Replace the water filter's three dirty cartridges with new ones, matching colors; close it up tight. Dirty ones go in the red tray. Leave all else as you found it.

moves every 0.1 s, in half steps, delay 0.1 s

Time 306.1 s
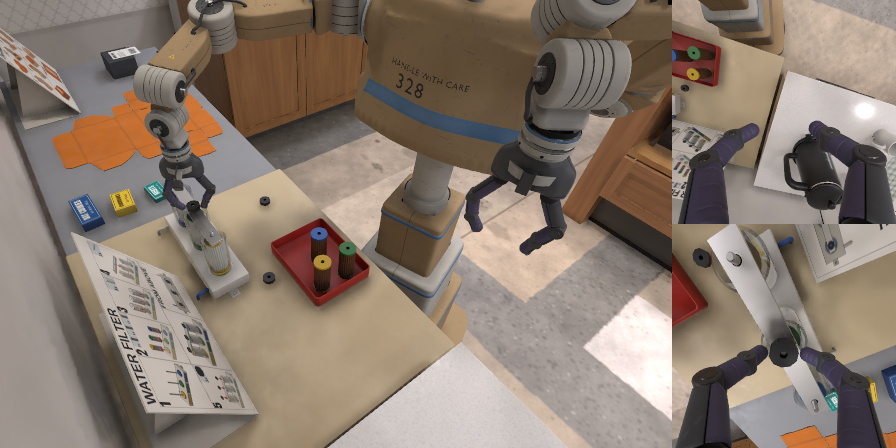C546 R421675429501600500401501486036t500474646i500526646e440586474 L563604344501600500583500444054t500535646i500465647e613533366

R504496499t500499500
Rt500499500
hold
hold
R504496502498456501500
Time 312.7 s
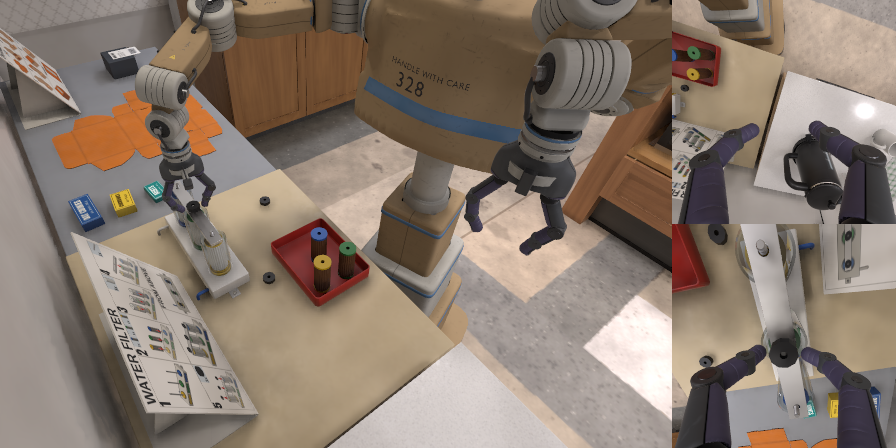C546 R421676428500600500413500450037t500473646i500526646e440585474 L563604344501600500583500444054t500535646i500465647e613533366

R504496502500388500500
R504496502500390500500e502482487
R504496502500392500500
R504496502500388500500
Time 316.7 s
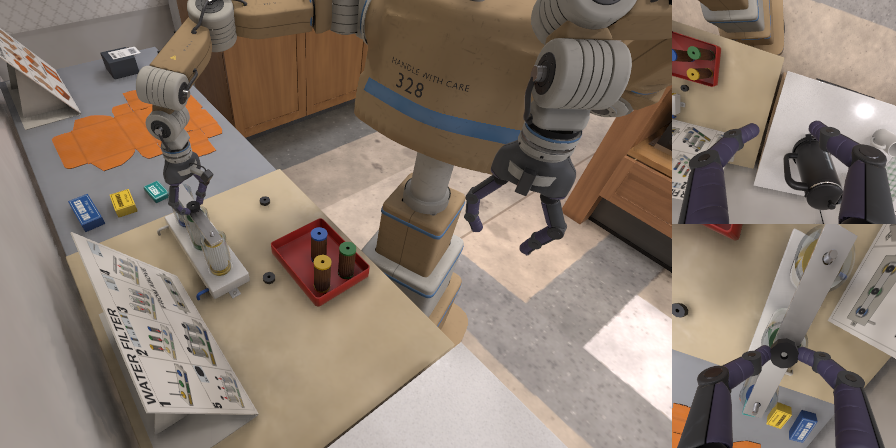C546 R421676428500600500438500421024t500480645i500520646e440585474 L563604344501600500583500444054t500535646i500465647e613533366

R504496502500610500500
R503496503500602500500t500512496i500482493
R503496503500564500500t500504499i500494498
R503496503500524500500t500499500i500501500
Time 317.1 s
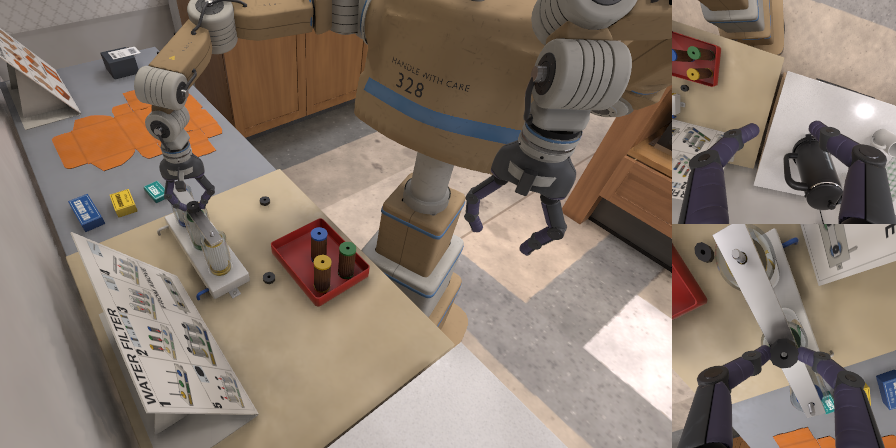C546 R421676428500600500401500489025t500479646i500520646e440587474 L563604344501600500583500444054t500535646i500465647e613533366

R504496502t500497500i500503500
Rt500496500i500505500
hold
hold
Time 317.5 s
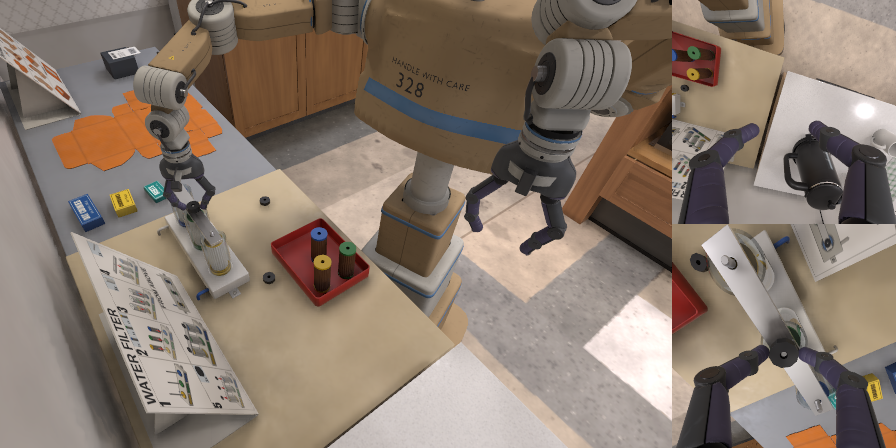C546 R421676428501600500400501490032t500475646i500524646e440587474 L563604344501600500583500444054t500535646i500465647e613533366

R504496502498456501500t500498500i500502500
R504496502498410501500
R504496502500392500500e501484486
R503496500500390500500
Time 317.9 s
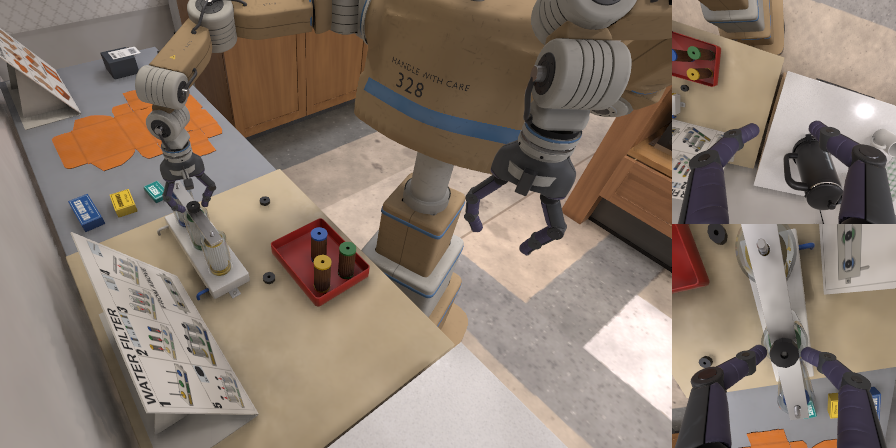C546 R421676428500600500413500450037t500473646i500526646e440586475 L563604344501600500583500444054t500535646i500465647e613533366

R503496500500390500500
R503496500500394500500
R504496502500394500500e504484486
R504496502498392501500
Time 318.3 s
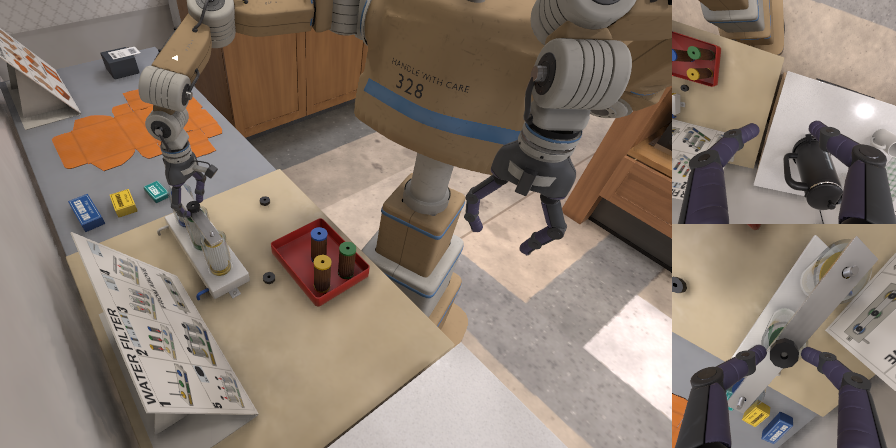C546 R421676428501600500478500403037t500473646i500527646e440582473 L563604344501600500583500444054t500535646i500465647e613533366

R504496502498392501500
R504496502500394500500e502498490
R503496500501394502500
R503498500500392503500e504502492
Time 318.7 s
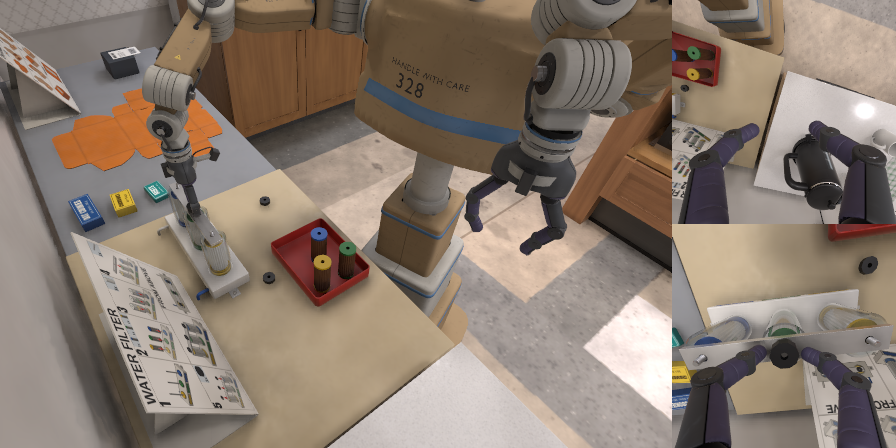C546 R421676428500600500564500423037t500473646i500527646e441579472 L563604344501600500583500444054t500535646i500465647e613533366

R504496502500392500500e500504494
R503496503500392500500e499506496
R503496500500392500500
R504498502500392500500e501502492
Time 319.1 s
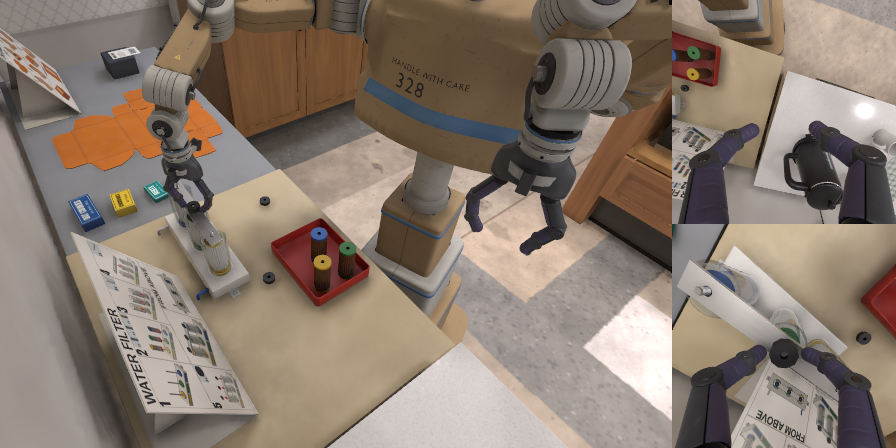C546 R421676428500600500600500494037t500473646i500527646e441579472 L563604344501600500583500444054t500535646i500465647e613533366

R504496502498392501500e503508497
R503496503498392501500
R503496503501392502500e501502492
R503496500501392502500t500505500i500496500
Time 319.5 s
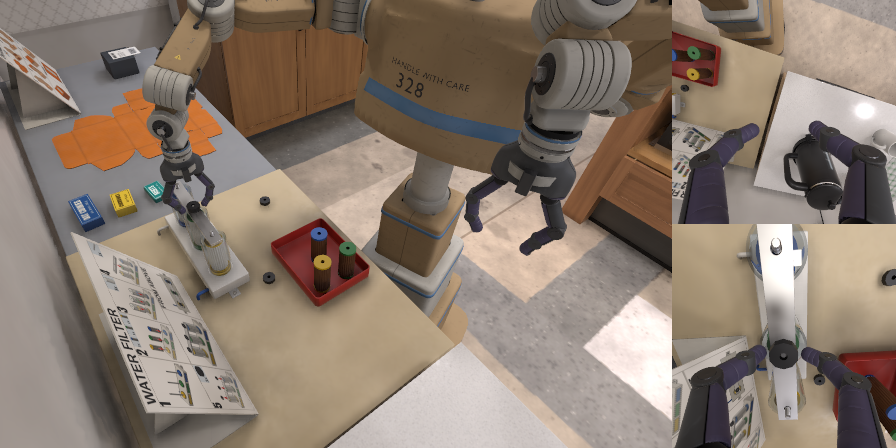C546 R421676429500600500573500568037t500473646i500527646e441579473 L563604344501600500583500444054t500535646i500465647e613533366

R503496500500392500500e501502492
R503496500500398500500t500505500i500496500e502506493
R504498502500440500500t500504500i500496500
R504496502500486500500t500503499i500496499
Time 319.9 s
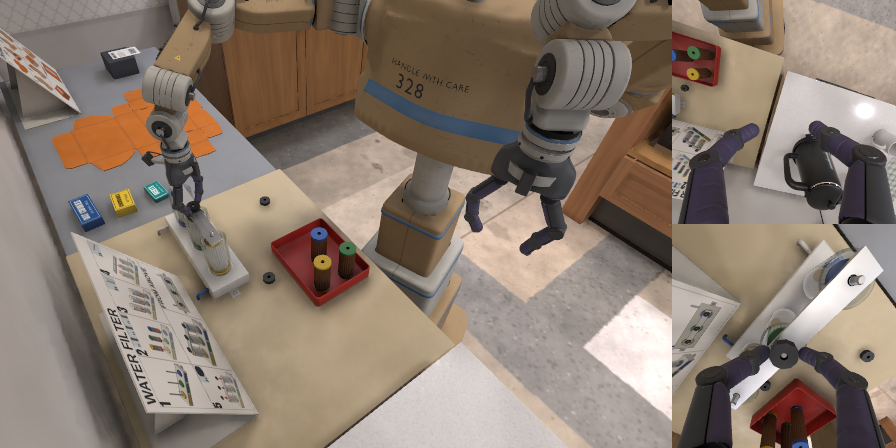C546 R420676428500600500518500598030t500477646i500523646e441580472 L563604344501600500583500444054t500535646i500465647e613533366

R504496502498542501500t500509497i500488496
R504496502498586501500t500515494i500479492
R505496503500606500500t500516494i500477491
R504496502500608500500t500517494i500477491
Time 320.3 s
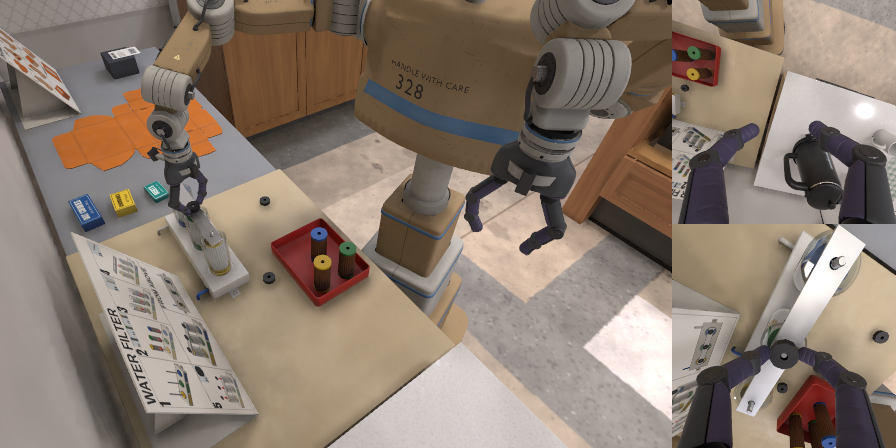C546 R421676428500600500562500579026t500479646i500521646e440582474 L563604344501600500583500444054t500535646i500465647e613534366

R504496502500610500500
R504496502500610500500e502512493
R504496502500608500500i500477491
R504496502500606500500e502506490
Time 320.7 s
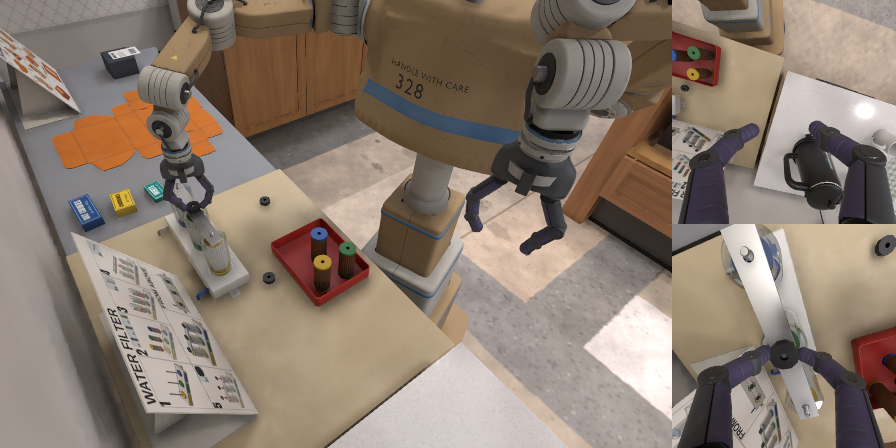C546 R421676428500600500598500518025t500479646i500521646e440584474 L563604344501600500583500444054t500535646i500465647e613534366

R503496500500608500500e504502489
R503496500500608500500
R503494500500606500500e505500490
R504496502500608500500e505492490
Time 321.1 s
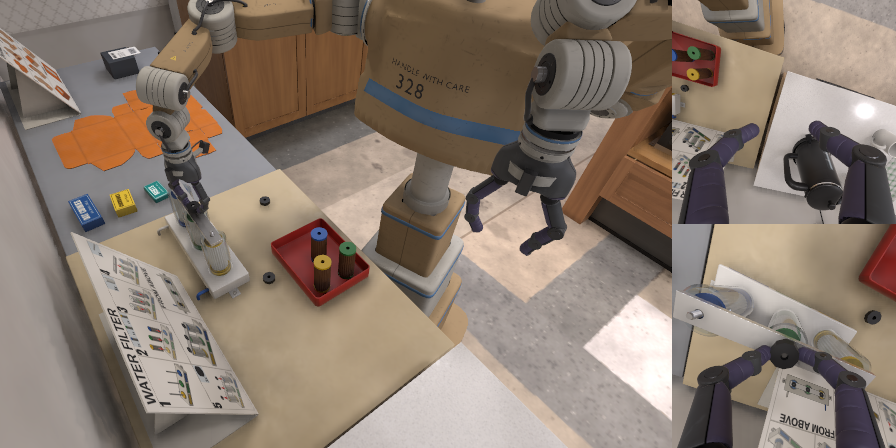C546 R421676428500600500581500441025t500480646i500521646e440586474 L563604344501600500583500444054t500535646i500465647e613534366

R503496500500610500500
R503496500500608500500e504502492
R503496500498608501500
R501494502498608501500e500498494
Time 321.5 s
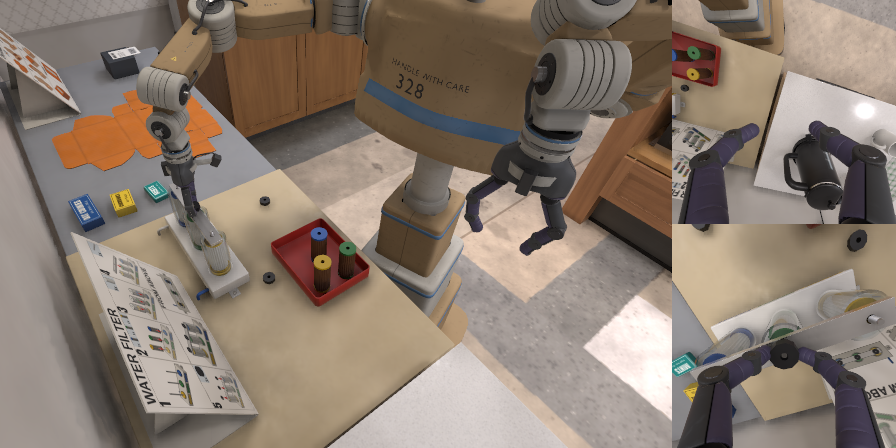C546 R421676428500600500502500400025t500479646i500521646e440586474 L563604344501600500583500444054t500535646i500465647e613534366

R501496502500608500500
R501496502500608500500e504500492
R503496503500606500500e503496495
R503496503500608500500
